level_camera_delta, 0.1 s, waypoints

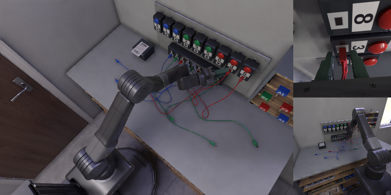R 314 892 552, 98 0 22, 0 -100 0, 30. Base. Camera 1145, -11 90 43, 99 12 0

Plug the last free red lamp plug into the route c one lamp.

R430498485500500500500 B500500500
